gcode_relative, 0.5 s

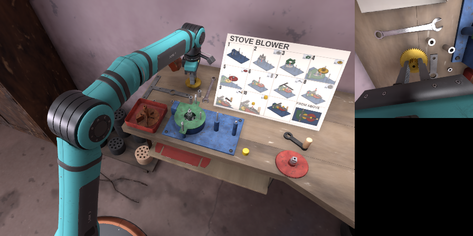R 884 117 850, 0 0 -100, -91 -41 0, 22. Camera 235 -382 1583, 45 44 -77, 63 -78 -7

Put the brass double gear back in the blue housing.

G91 G1 X-60.5 Y-57.6 Z62.5 A0.1 B-0.1 C-2.8 S12.2
